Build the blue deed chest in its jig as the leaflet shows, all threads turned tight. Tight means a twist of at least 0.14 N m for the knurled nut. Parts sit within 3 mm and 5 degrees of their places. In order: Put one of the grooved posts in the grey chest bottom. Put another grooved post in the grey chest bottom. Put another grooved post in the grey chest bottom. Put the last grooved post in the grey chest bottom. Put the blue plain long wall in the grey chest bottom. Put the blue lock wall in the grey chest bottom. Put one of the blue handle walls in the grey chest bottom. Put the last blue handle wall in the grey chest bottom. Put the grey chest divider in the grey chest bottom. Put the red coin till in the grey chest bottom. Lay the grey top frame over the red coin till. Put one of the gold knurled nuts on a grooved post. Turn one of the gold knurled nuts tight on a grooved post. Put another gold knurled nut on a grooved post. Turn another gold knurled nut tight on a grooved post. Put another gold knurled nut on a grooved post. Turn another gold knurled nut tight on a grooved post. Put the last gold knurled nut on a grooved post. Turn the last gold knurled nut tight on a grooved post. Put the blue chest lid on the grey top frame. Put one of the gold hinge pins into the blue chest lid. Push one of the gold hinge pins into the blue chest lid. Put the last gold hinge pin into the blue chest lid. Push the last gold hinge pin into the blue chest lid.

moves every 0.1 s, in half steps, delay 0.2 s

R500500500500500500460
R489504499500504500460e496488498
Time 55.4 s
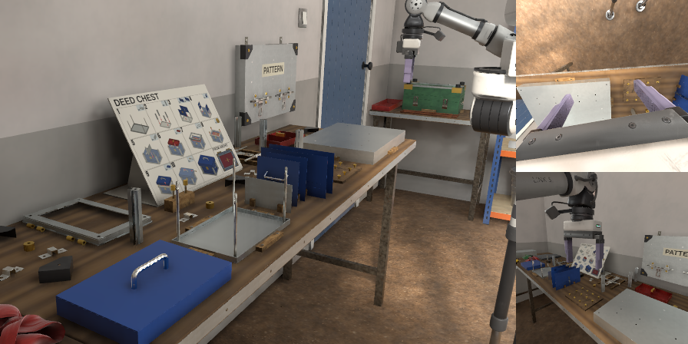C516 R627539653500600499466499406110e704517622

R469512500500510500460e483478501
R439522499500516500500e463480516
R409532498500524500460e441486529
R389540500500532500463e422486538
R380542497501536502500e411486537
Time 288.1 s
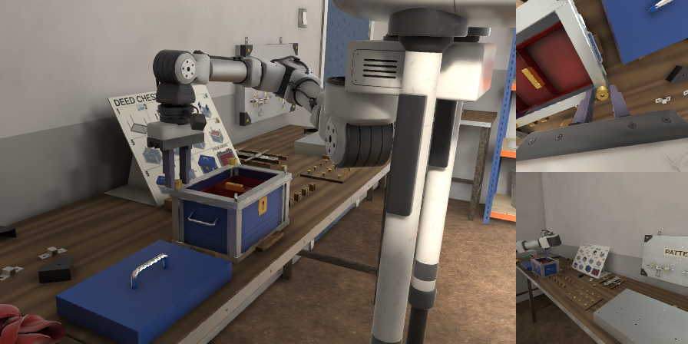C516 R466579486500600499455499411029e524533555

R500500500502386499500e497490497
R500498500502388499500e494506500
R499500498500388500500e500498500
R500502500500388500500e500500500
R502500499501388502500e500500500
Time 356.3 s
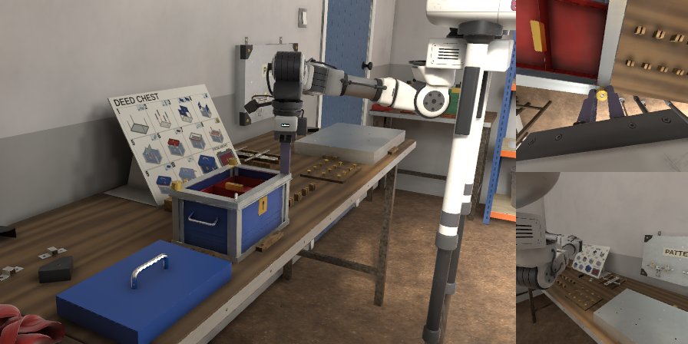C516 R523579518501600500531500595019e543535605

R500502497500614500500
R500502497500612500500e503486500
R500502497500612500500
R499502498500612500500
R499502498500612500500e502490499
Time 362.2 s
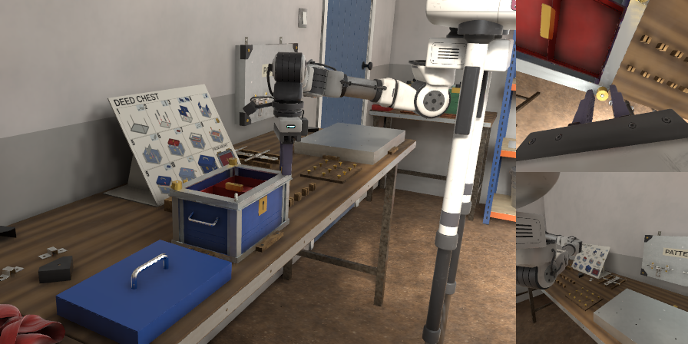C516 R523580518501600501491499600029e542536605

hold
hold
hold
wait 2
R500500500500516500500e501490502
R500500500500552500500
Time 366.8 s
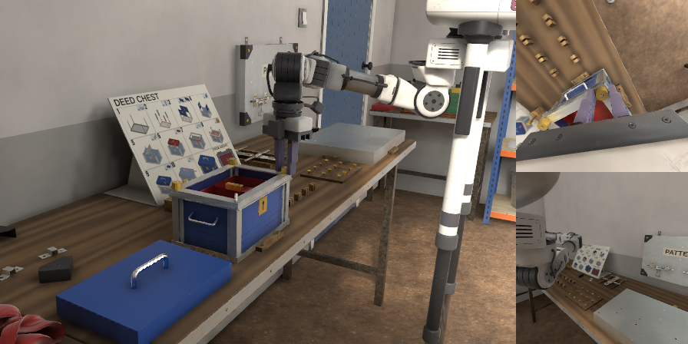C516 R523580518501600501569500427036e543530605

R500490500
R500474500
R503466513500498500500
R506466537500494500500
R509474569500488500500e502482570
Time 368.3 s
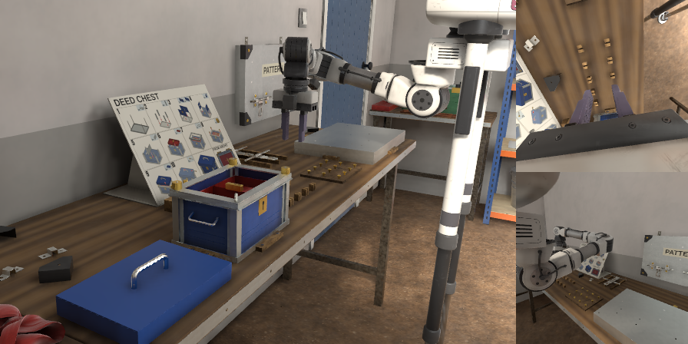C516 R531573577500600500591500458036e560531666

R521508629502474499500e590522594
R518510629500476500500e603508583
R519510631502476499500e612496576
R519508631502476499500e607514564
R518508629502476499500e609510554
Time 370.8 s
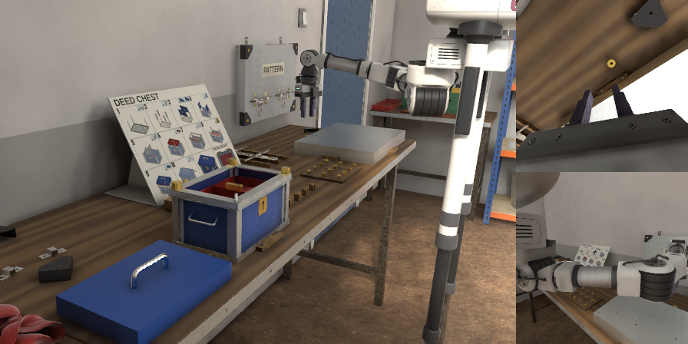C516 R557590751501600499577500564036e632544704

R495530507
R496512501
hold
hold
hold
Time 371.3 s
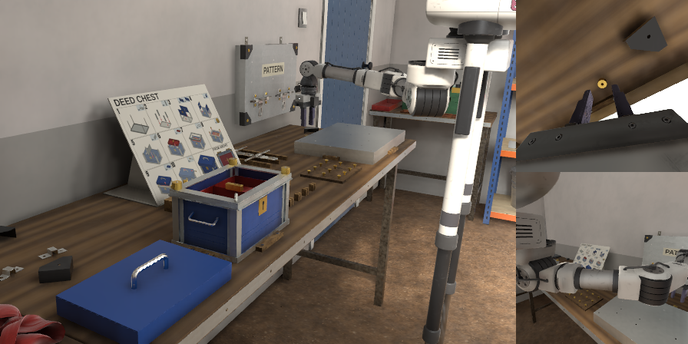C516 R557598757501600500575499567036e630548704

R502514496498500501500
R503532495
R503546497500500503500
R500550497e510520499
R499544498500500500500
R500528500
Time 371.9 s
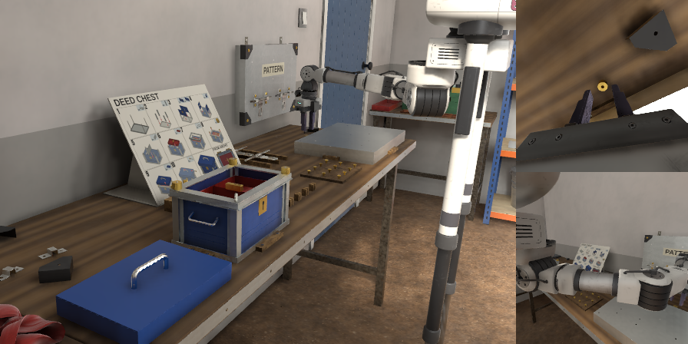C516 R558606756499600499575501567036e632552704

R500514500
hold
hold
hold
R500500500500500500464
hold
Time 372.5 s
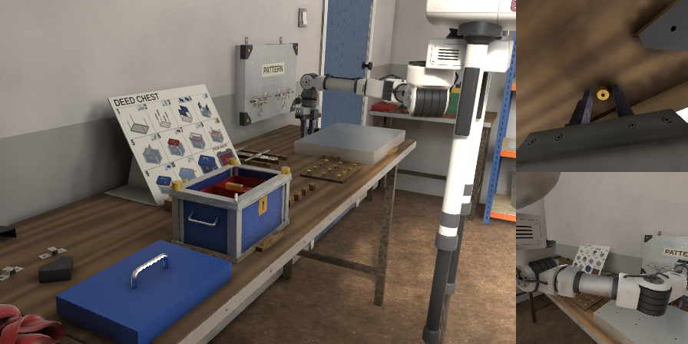C516 R557611756499600499575501567036e632554704

hold
hold
hold
hold
R500490500
R500472500
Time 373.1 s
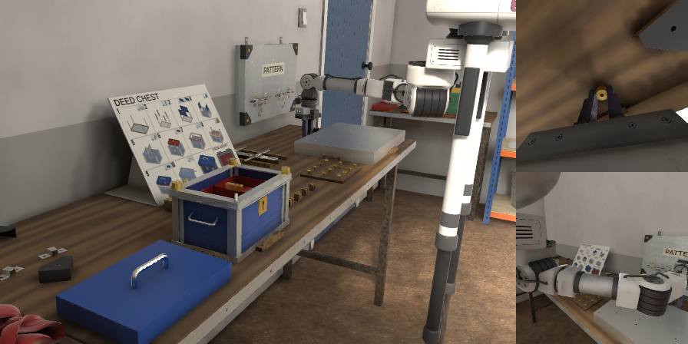C516 R557611756499600499575501567018e632554704

R499456496
R497450487500498500500
R492450462500490500500
R484454429500482500500e525478502
R481456403500478500500e530476498
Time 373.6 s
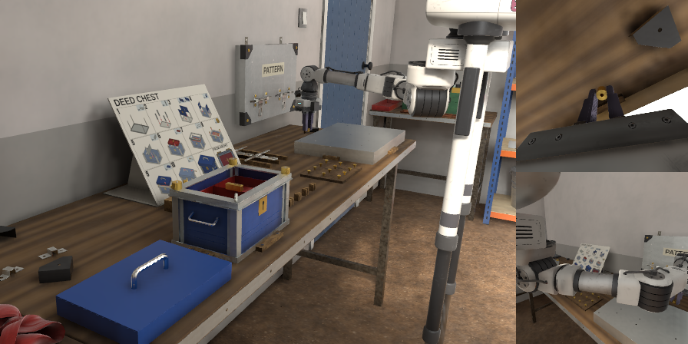C516 R557600752499600500572501569018e634550704

R476458386500474500500e523484499
R474466380497470500500e514490498
R473468379497470500500e504484499
R473470376499472498500
R473468376500470500500
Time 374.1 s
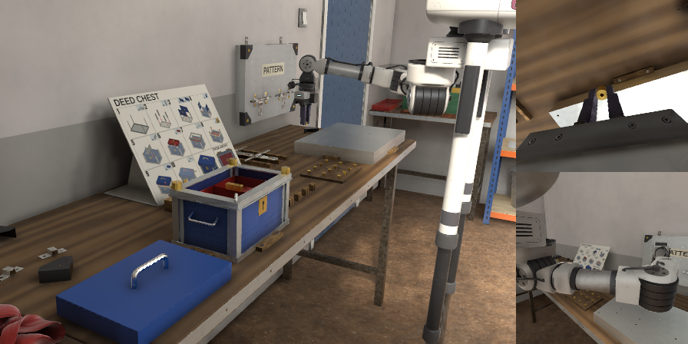C516 R551590722500600500553500585018e639545704

R473472376498470501500e477490501
R473472376497470500500e469482500
R473470376499470498500e457480499
R473470376500470500500e449484499
R473472376498470501500e445482497
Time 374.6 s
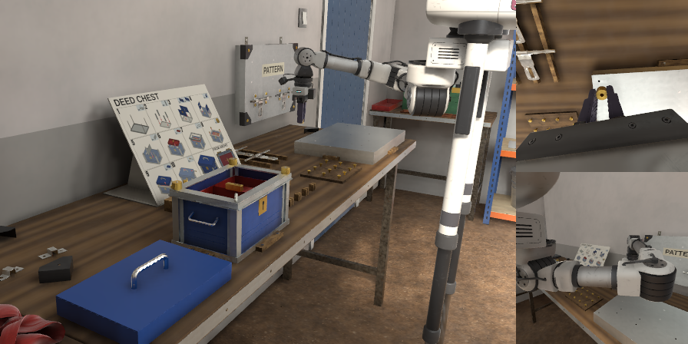C516 R544582689500600500528500596018e632541704

R473472376497472500500e434480493
R473472376499472498500e430454486
R473470376500470500500e431440480
R474470377500470500500e420452474
R474470377498470501500e414470470
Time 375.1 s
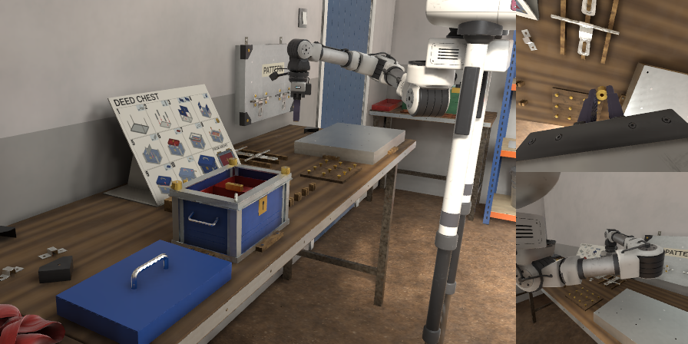C516 R537574655500600501501499600018e614531701

R473472379497472500500e409476464
R474472380499472498500e407474456
R478474388500472500500e414474452
R479476402498476501500e426480453
R483480425498482501500e444486461
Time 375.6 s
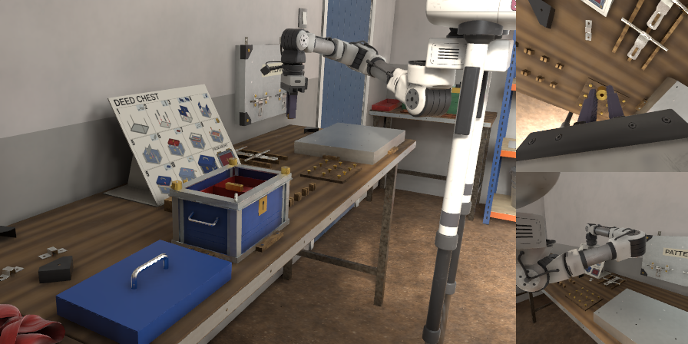C516 R531566623500600501474500596018e590523690

R488488449500488500500e460494471
R494494471500492500500e477496483
R498498488
hold
R500500500
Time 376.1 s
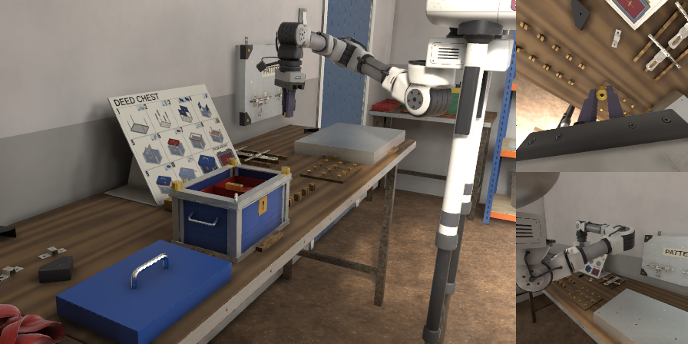C516 R528563610500600500463500593018e580520683

hold
hold
B499503500
B498506500
B497510500
B497513500
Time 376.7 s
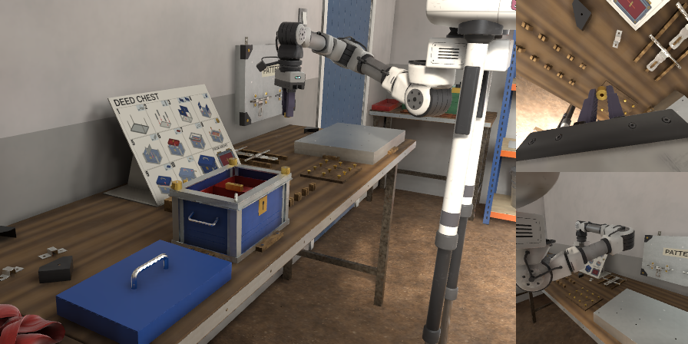C516 R528563609500600500463500593018e580520682

B496516501
B495518501
B494521500
B493524500
B492527501
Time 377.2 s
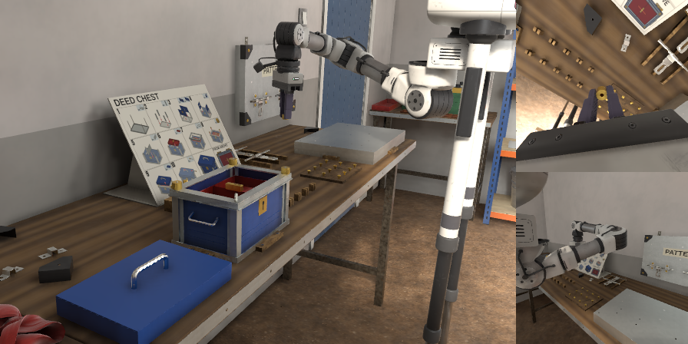C516 R526563600500600500463500593018e578520673

B491529501
B491532501
B490534501
B490536501
B489538501
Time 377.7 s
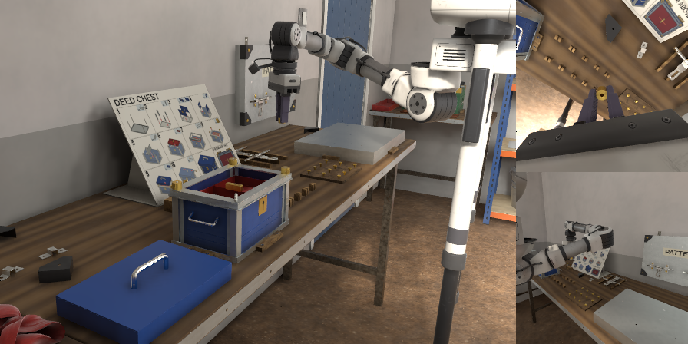C516 R522563583500600500463500593018e574520655

B489539500
B488541500
B488542501
B488543502
B488544501
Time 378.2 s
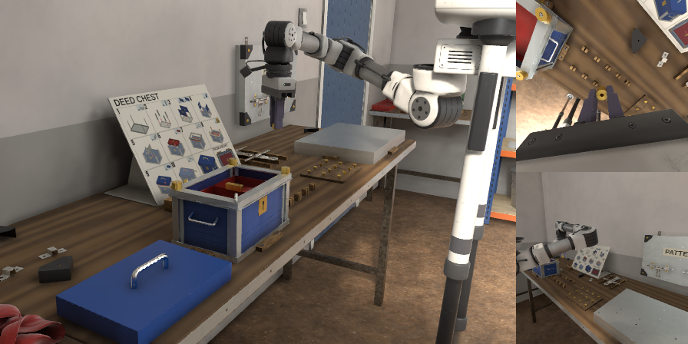C516 R517563560500600500463500593018e569520633

B487545501
B487545501
B487545501
B487545501
B487545501
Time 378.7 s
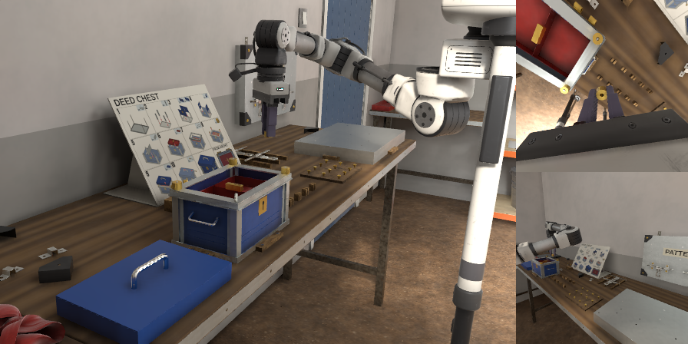C516 R512563535500600500462500593018e563520608

B487544501
B488543501
B488543501
B488542501
B488540501
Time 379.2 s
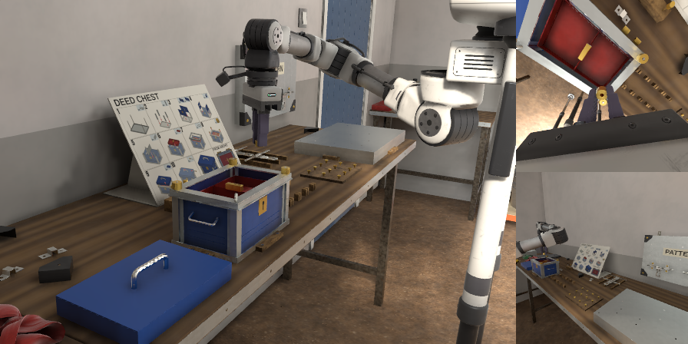C516 R506563510500600500462500592018e557520583

B489538501
B490536501
B490534501
B491532500
B492530500
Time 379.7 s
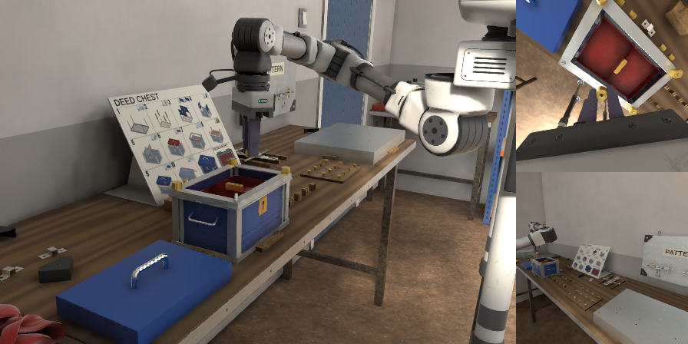C516 R502563488500600500462500592018e553520562

B492528501
B493525501
B494522501
B494519500
B495516500
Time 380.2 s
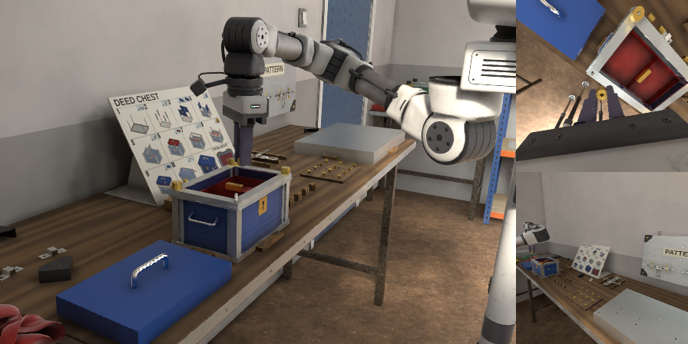C516 R499563473500600500461500592018e549520547

B496513500
B497510500
B498507500
B499504500
hold
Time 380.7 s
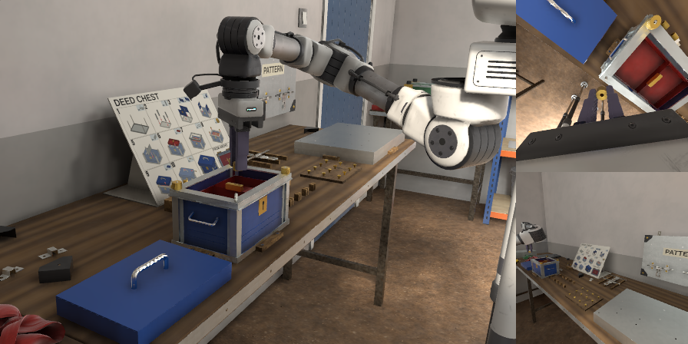C516 R497563466500600500461500592018e548520540

hold
R499512508
R499524514500502500500
R497528515
R498524513498502501500
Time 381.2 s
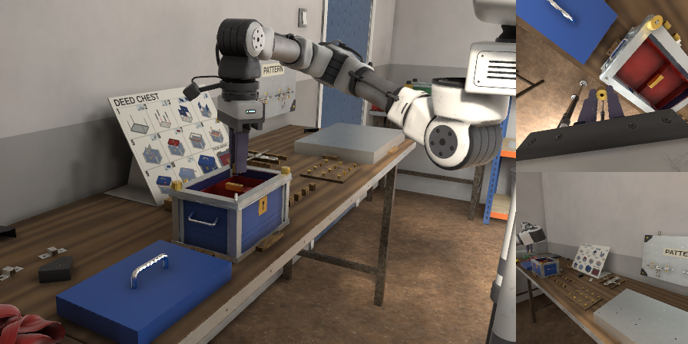C516 R497566467500600500462500592018e549522541

R499514508
hold
hold
hold
R500502500
R498506501
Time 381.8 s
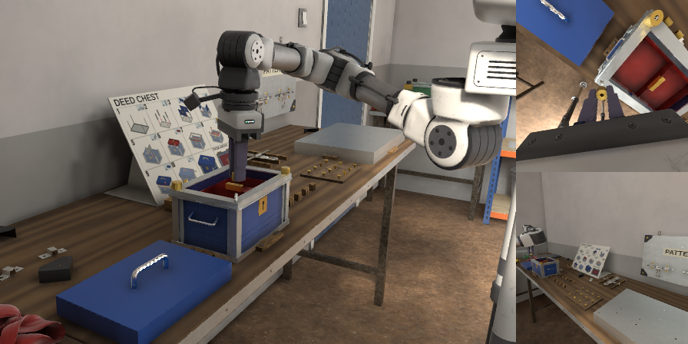C516 R497569469500600499463500593018e550524542

R497508500
R497510500502500499500
R497510500
R497510500e500498500
R499510498
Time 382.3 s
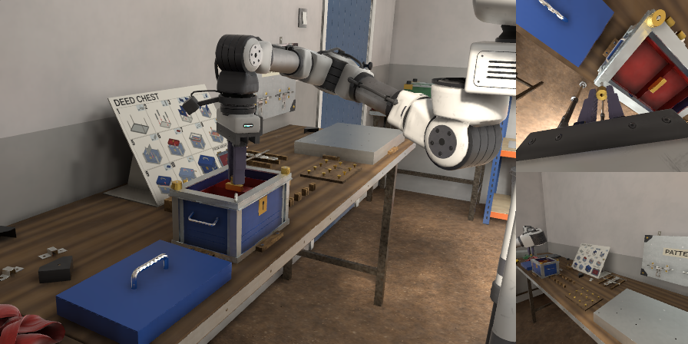C516 R496571469500600500463500593018e549526542

R500510500
R498510501
R498510501
R500510500
R503510500
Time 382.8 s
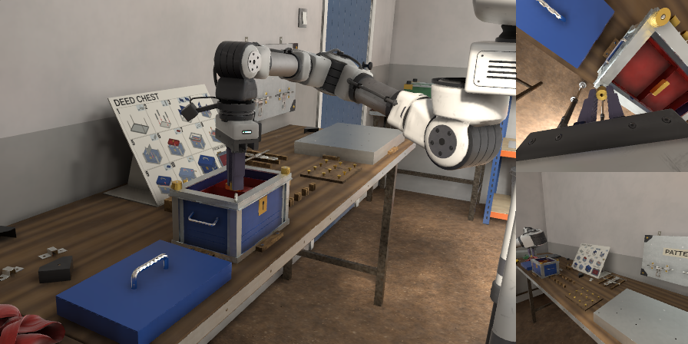C516 R496574469500600500463500593018e549526542

R506510500
R503510500
R500510500
R500510500
R500510500
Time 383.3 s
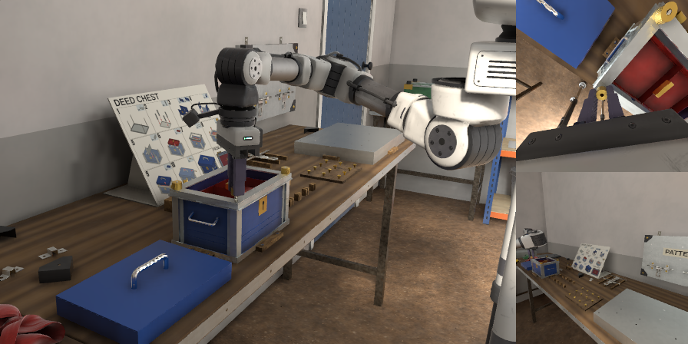C516 R496577469500600500463500593018e549528543

R500510500
R500508500
R500500500
hold
hold
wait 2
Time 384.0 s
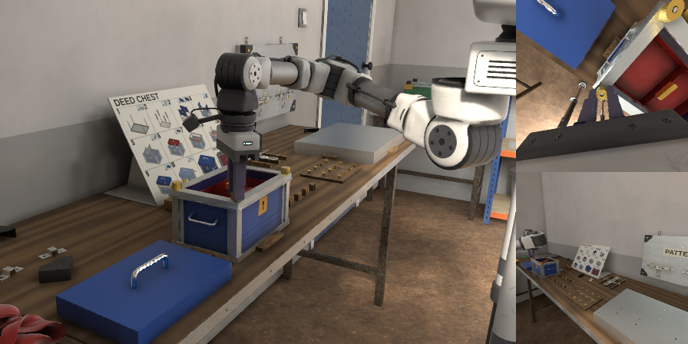C516 R497579469500600500463500593018e549529543

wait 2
R500500500500508500500
R500500500500546500500
R500500500500588500500e506476498
R500500500500606500500e509464495
R500500500500610500500e510460494
R500500500500610500500
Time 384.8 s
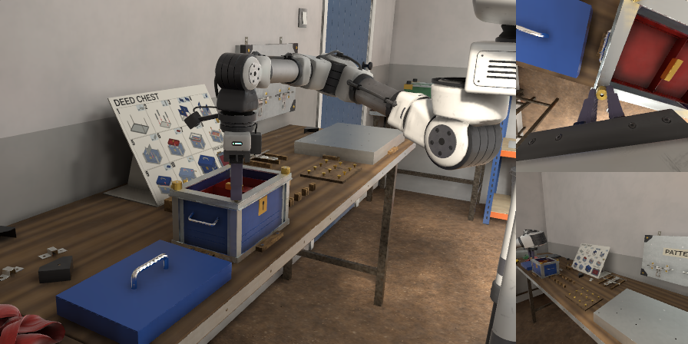C516 R496579469500600500516500599018e550525543

R500500500498610501500
R500500500498612501500e503496500
R500500500500612500500
R500500500498610501500e500502500
R500500500498610501500
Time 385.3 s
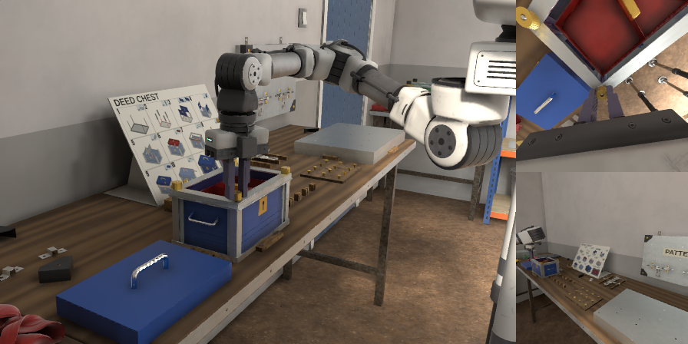C516 R496579469500600500593500536018e551519542

R500500500498610501500e502494499
R500500500500612500500e498506501
R500500500498612501500
R500500500498610501500e498506501
R500500500498610501500
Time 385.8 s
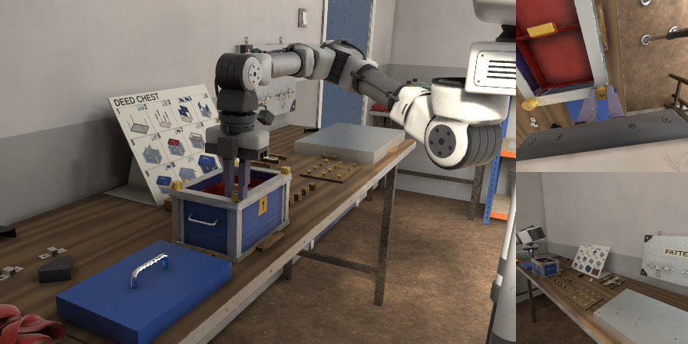C516 R496579469500600500578500438018e551519542

R500500500498612501500e500502500
R500500500498612501500e498508501
R500500500497610500500
R500500500497610500500e500500500
R500500500498612501500
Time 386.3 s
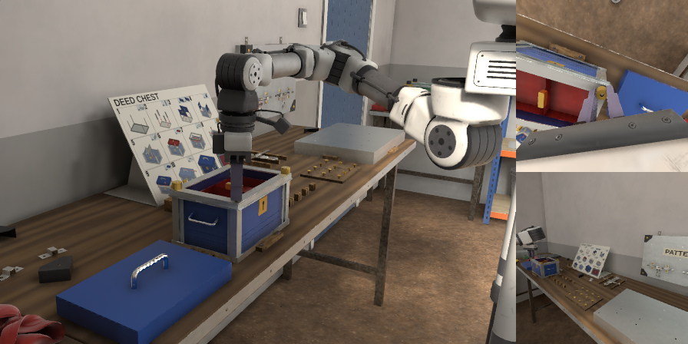C516 R496579469500600500487500401018e551520542

R500500500497612500500e500502500
R500500500497610500500e498508501
R500500500498610501500
R500500500498610501500e499502498
R500500500498612501500
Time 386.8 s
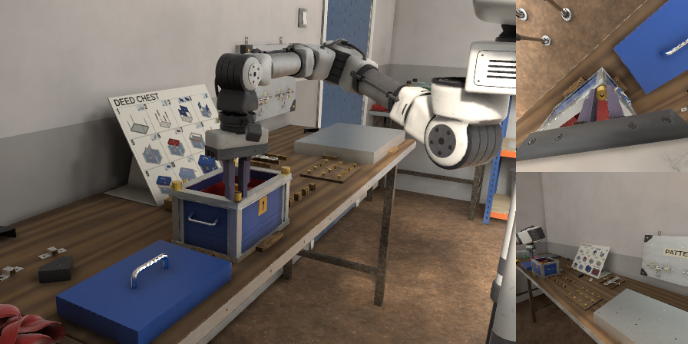C516 R496579469500600500408500461018e552519542

R500500500498604501500
R500500500498564501500
R500500500498524501500
hold
R500500500500500500500
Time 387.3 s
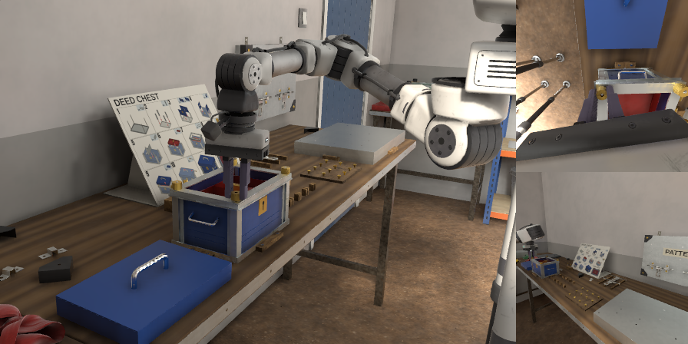C516 R496579469500600500405500531018e552517541

R500500500502500499511
hold
hold
hold
hold
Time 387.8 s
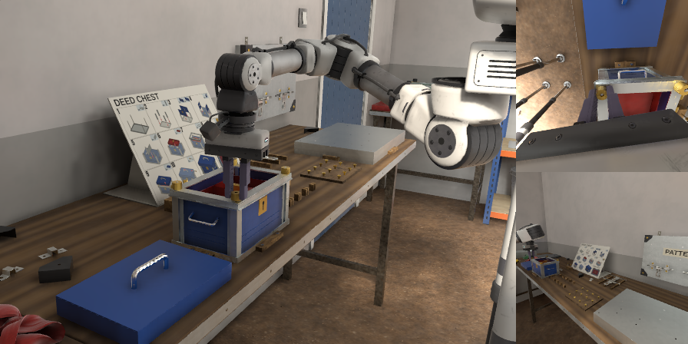C516 R496579469500600500405500531028e552517541

hold
R500500500500492500500
R500500500500452500500
R500500500500410500500
R499502498500392500500e491536508
R499502498500388500500
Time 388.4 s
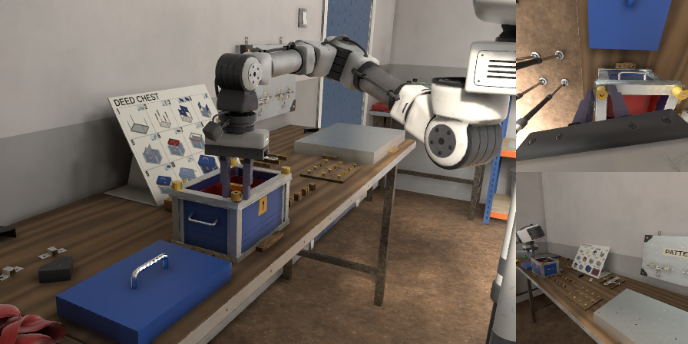C516 R497579469500600500400500507029e551521542

R500500500500388500500
R500500500502388499500e491528502
R500500500503388500500
R500500500501386502500
R500500500500386500500e493528501
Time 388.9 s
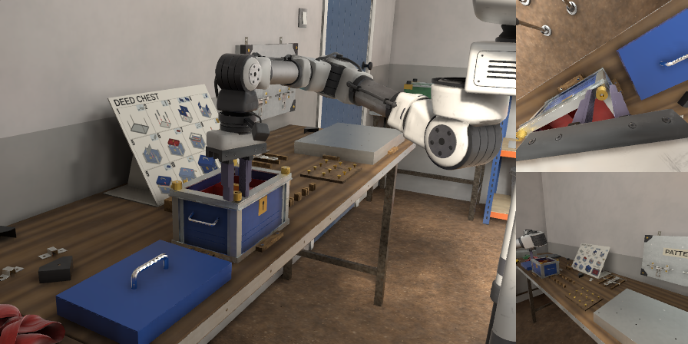C516 R496579469500600500444500417029e548530543

R500500500502388499500
R500500500502388499500
R500500500500388500500e500502500
R500500500500388500500e506482500
R500500500503388500500
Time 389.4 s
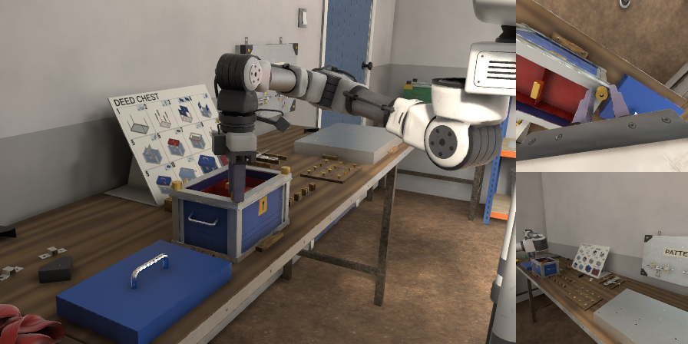C516 R496579469500600500545500411029e547536543

R500500500502388499500e494516500
R500500500500386500500e503490500
R500500500500386500500e503488500
R500500500500388500500
R500500500500388500500e500502500
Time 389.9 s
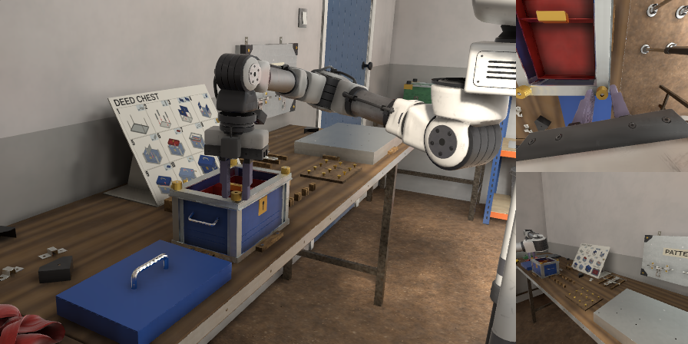C516 R496579469500600500600500495029e547535543

R500500500501388502500e504484499
R500500500501386502500
R500500500502386499500e497508500
R500500500502388499500e503484500
R500500500500388500500
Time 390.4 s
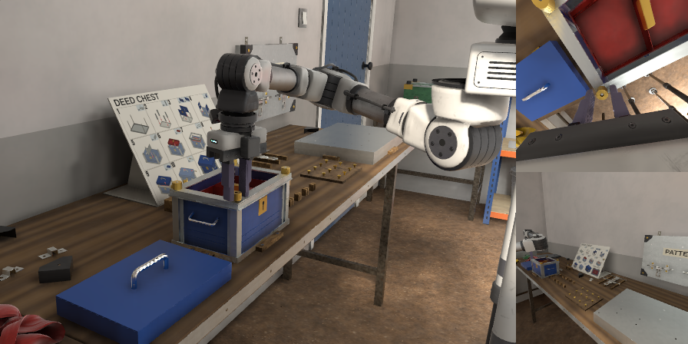C516 R496579469500600500553500585029e547536543

R500500500500388500500e497514500
R500502500500394500500
R500500500501434502500
R500500500500476500500
hold
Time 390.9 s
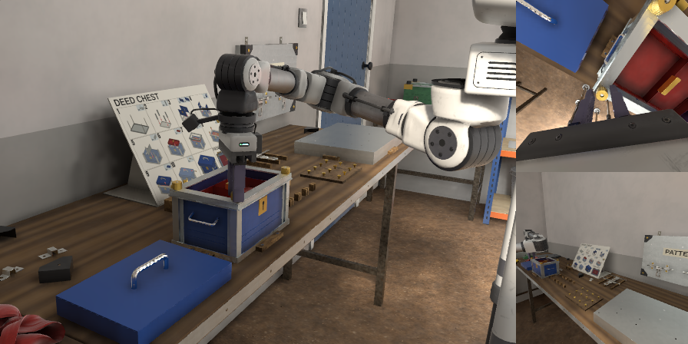C516 R496579469500600500458500591029e546538543

R500500500
R500500500500502500471
hold
hold
hold
